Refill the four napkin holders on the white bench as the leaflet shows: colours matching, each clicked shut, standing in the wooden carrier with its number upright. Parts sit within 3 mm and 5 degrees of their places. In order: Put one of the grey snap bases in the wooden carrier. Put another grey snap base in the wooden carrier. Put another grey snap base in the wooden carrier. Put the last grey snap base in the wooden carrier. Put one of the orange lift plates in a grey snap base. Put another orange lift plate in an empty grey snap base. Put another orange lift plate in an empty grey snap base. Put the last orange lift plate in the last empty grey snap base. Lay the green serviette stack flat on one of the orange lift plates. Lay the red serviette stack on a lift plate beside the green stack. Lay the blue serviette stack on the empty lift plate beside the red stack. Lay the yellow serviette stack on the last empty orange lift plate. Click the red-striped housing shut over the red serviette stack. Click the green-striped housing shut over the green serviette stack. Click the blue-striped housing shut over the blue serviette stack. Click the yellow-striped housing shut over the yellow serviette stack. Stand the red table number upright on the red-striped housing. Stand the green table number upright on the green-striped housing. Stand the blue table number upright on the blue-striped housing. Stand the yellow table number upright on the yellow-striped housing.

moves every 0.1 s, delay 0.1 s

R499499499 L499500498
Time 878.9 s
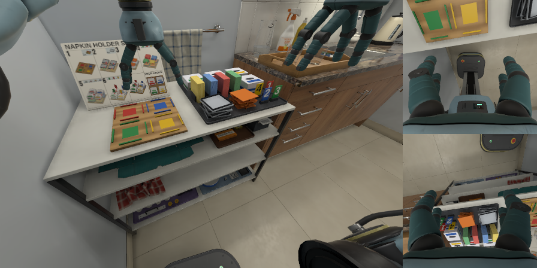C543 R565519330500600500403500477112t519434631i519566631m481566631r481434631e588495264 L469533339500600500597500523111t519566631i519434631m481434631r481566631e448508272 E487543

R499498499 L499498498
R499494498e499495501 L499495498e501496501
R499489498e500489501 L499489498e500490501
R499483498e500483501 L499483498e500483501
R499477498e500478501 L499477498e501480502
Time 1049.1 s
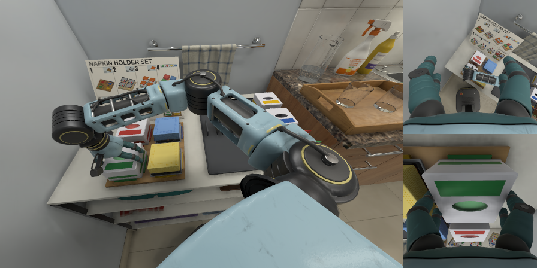C548 R428605316497597523401500489112t519434630i519567630m481565631r481436631e501548329 L429472300463577552578494563111t519566631i519434631m481434631r481566631e447488221 E459549

R500512500
R500514500i500460505r500539504
R500514500
R499500500
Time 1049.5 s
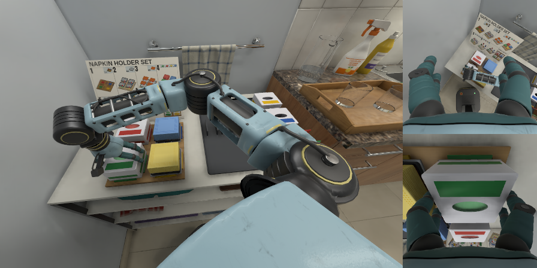C548 R428606316497597523401500489112t518434630i519567630m481565631r481435631e501547329 L429472300463577553578494563111t519566631i519434631m481434631r481566631e446488222 E459549

R500500500
hold
Rt500524505i500462505m500462504r500539504
hold
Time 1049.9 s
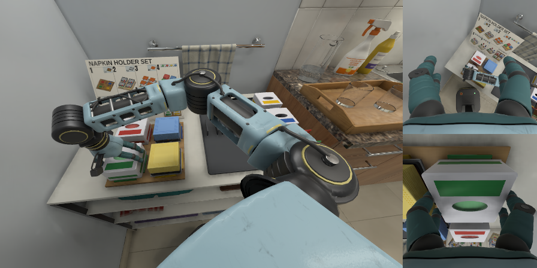C548 R428605316498597522401500489112t519434630i519566630m481565631r481435631e501547329 L429472300463577552578494563111t519566631i519434631m481434631r481566631e447488221 E459549

hold
Rt500521505i500465506m500465505r500535505
R500500500t500509503i500485504m500485504r500515504
Rt500499500i500501500m500501500r500499500
R501497500t500497500i500502500m500503500r500497500
R503487500t500496499i500504499m500504498r500496498
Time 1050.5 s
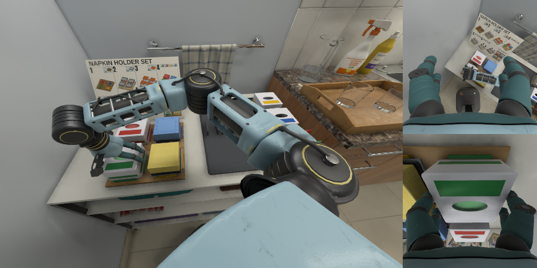C548 R428605316497597522401500489112t518431629i519569629m481567630r481433630e502547329 L429472300463577552578494563111t519566631i519434631m481434631r481566631e447488221 E459549

R508475502t500500501i500500501m500501500r500499500
R523466507499500500500t500497499i500503499m500504498r500496498
R539465513t500493495i500507495m500508495r500492495
R553468518t500493496i500506496
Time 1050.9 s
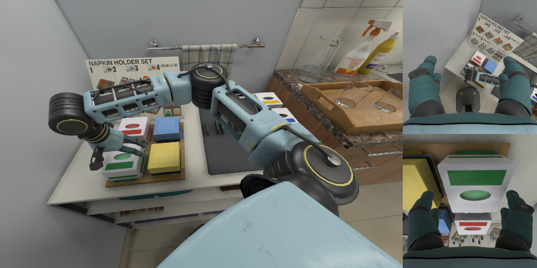C548 R433597317497598522401499489112t518429629i519571629m481570629r481430629e505544331 L429472300464577553578494563111t519566631i519434631m481434631r481566631e447488221 E459549

R560474520498500499500t500496497m500505497e556489522
R563480521r500498499e561492519
R564483521
R565486522498501498500
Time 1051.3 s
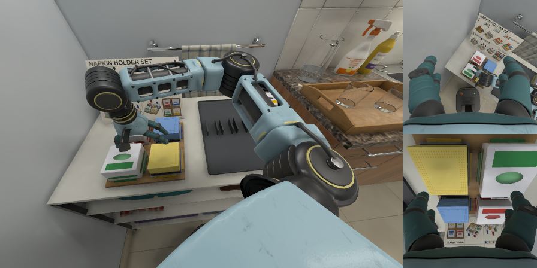C548 R453589324496598521401498488112t518424625i519576625m481576625r481424625e524540338 L429472300463577553578494563111t519566631i519434631m481434631r481566631e447487220 E459549

R565488522
R565490522498501498500
R566491522
R566492522498500498500
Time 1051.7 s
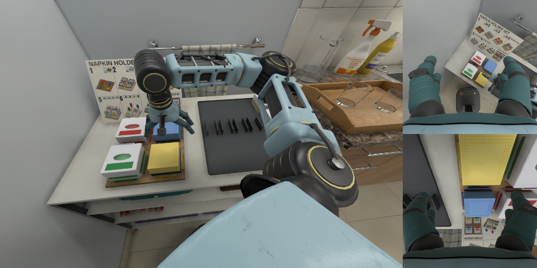C548 R478584333496598519401499489112t518424625i519576625m481576625r481424625e553542340 L429472300464577552578494563111t519566631i519434631m481434631r481566631e446487220 E459549

R566492521
R566493521
R565494522499501499500
R565496522498501499500
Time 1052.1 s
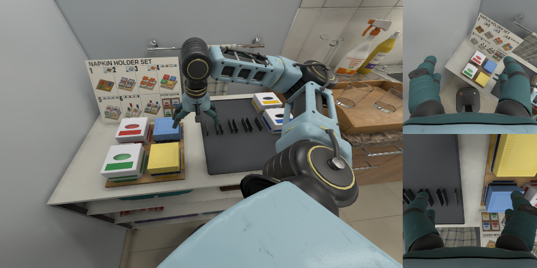C548 R501582341497598517401498489112t518424625i519576625m481576625r481424625e577546331 L429472300463577552578494563111t519566631i519434631m481434631r481566631e446487220 E459549

R566496522
R566497522
R566498521499500498500e539514460
R566499521e531516461 Le501502503
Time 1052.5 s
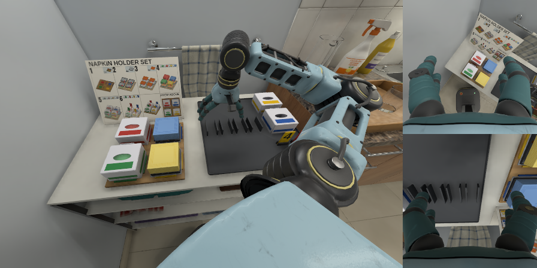C548 R523580349497599515401498489112t518424625i519576625m481576625r481424625e593550317 L429472300464577552578494563111t519566631i519434631m481434631r481566631e446488221 E459549

R566500522498501498500
R566501522
R566502522
R566503521499500499500e517498467
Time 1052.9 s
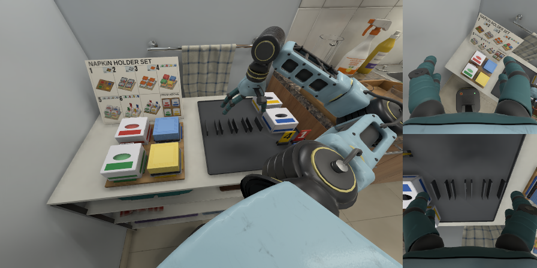C548 R546581357497599513401499490112t518424625i519576625m481576625r481424625e602555304 L429472300463577552578494563111t519566631i519434631m481434631r481566631e446488221 E459549

R566503522e513492472
R567505522499500498500
R567506522
R566509522499501498500
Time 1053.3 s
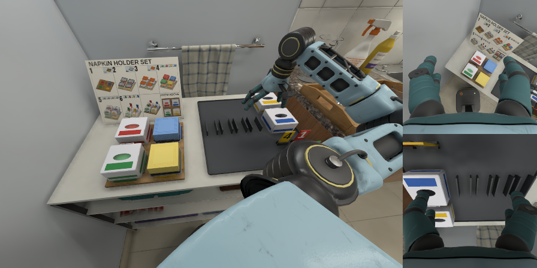C548 R566582364497599511401499489112t518424625i519576625m481576625r481424625e605553297 L429472300463577553578494563111t519566631i519434631m481434631r481566631e446488221 E459549

R565512521
R563518521499501498500
R558525519e499502502
R544530514
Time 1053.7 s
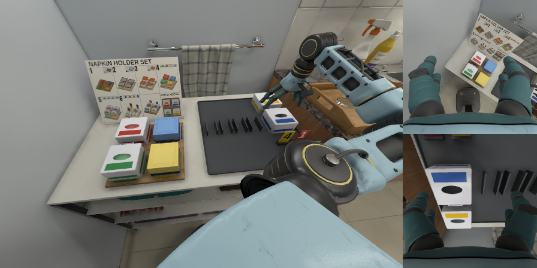C548 R591589373498600509401499490112t518424625i519576625m481576625r481424625e606552294 L429472300463577553578494563111t519566631i519434631m481434631r481566631e446488221 E459549

R527532508500500499500
R513525503
R505515500
R502506499
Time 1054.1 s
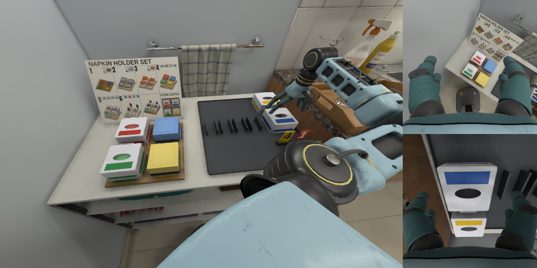C548 R597598375498600509401499490112t518424625i519576625m481576625r481424625e606553294 L429472300463577552578494563111t519566631i519434631m481434631r481566631e445488221 E459549

hold
hold
hold
R501510500
R502520502
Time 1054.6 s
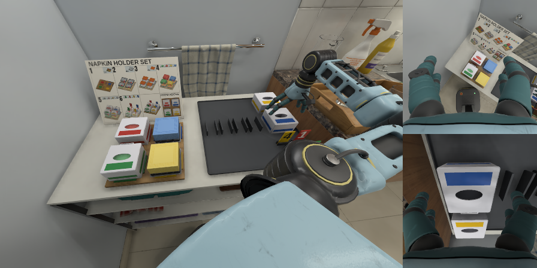C548 R598599375499600509401500490112t518424625i519576625m481576625r481424625e606553294 L429472300463577552578494563111t519566631i519434631m481434631r481566631e446488221 E459549

R502526502
R501524501500499499500
R500517499
R500510498
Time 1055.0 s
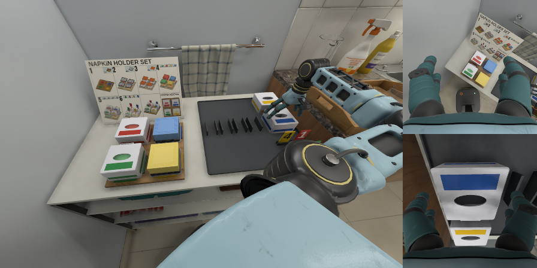C548 R598606376499600508401500490112t518424625i519576625m481576625r481424625e605553295 L429472300463577552578494563111t519566631i519434631m481434631r481566631e446488221 E459549

hold
hold
R500499499
hold
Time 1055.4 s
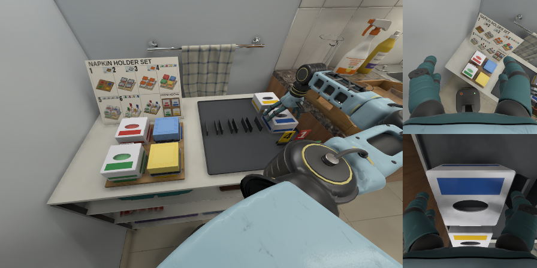C548 R598609376500600509401501489112t518424625i519576625m481576625r481424625e606553294 L429472300463577552578494563111t519566631i519434631m481434631r481566631e446488221 E459549

hold
Rt500512506i500488506m500487506r500514506
R500500499
Rt500511505i500489505m500488505
Rt500503501i500501500m500498501r500501501
Rt500508503i500485505m500486505r500513505
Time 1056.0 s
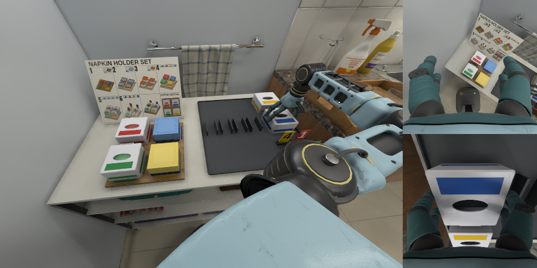C548 R599609376500600509401501489112t518433630i519569629m481568630r481433630e606554295 L429472300463577552578494563111t519566631i519434631m481434631r481566631e446488221 E459549

Rt500520505i500466507m500468506r500532506
Rt500529505i500452505m500453505r500546504
R500499499
R499492499m500455504
R496481498
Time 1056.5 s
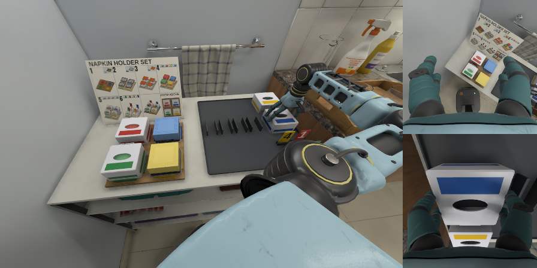C548 R599609376499600509401500489112t518436631i519566630m481565631r481436631e606553295 L429472300463577552578494563111t519566631i519434631m481434631r481566631e446488221 E459549

R483467496
R468459494e499499503
R454460492e497500508
R445464492e496499512
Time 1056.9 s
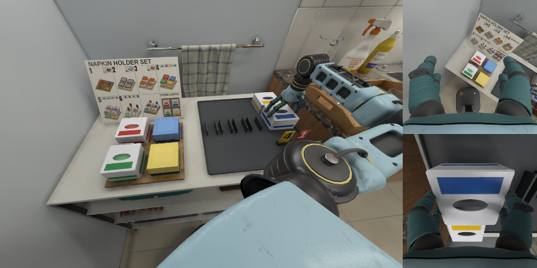C548 R591598375500600509401501489112t518436631i519566630m481565631r481436631e605553295 L429472300463577552578494563111t519566631i519434631m481434631r481566631e446488221 E459549

R440470491e494499516
R437474491500500501500
R435477490
R434479490
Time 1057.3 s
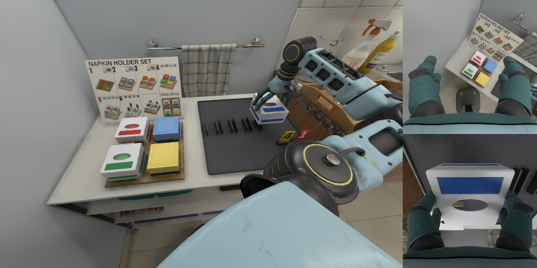C548 R571588372500600509401501489112t518436631i519566630m481565631r481436631e603552301 L429472300463577552578494563111t519566631i519434631m481434631r481566631e446488221 E459549

R434481489
R433483489
R433485489
R432487490
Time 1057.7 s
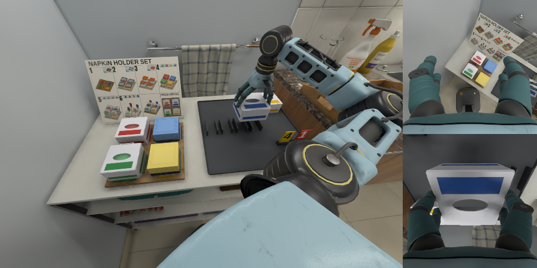C548 R548582369500600509401501490112t518436631i519566630m481565631r481436631e597550312 L429472300463577552578494563111t519566631i519434631m481434631r481566631e446488221 E459549

R432488490
R432489489
R432490489
R432492489500500501500e457492532
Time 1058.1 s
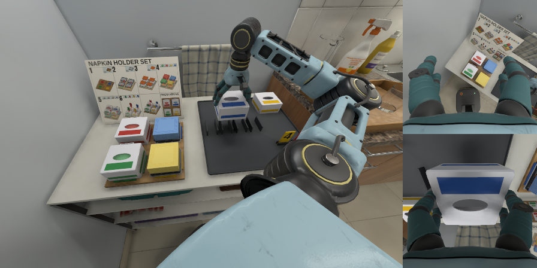C549 R525578366500600509401501489112t518436631i519566630m481565631r481436631e584548326 L429472300463577552578494563111t519566631i519434631m481434631r481566631e446488221 E459549

R432493489
R432494489
R432496489500500501500
R432499490
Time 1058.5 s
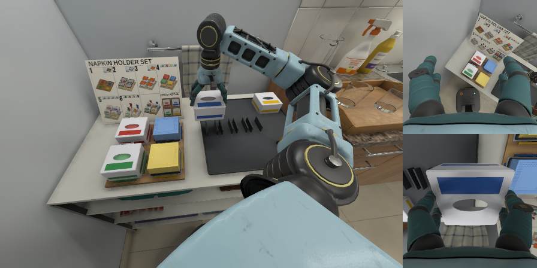C549 R501576363500600509401501490112t518436631i519566630m481565631r481436631e567545336 L429472300463577552578494563111t519566631i519434631m481434631r481566631e446487221 E459549

R432502490
R433505489
R434511489
R438517490501500501500e447499503
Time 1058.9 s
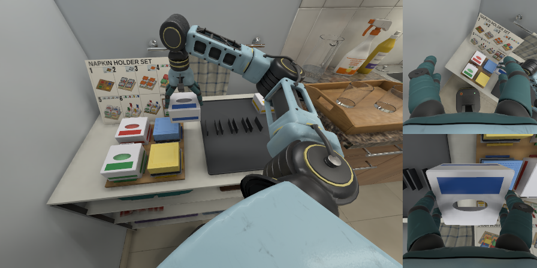C549 R481577361500600508401501490112t518436631i519566630m481565631r481436631e552544340 L429472300463577552578494563111t519566631i519434631m481434631r481566631e446487221 E459549

R451524492
R467527494
R484523497
R494516498
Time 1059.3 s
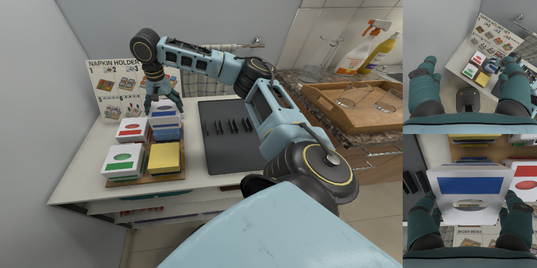C548 R462585358500600508400501490112t518436631i519566630m481565631r481436631e536546341 L429472300463577552578494563111t519566631i519434631m481434631r481566631e447487220 E459549

R499508499
R500504499
hold
R500500499
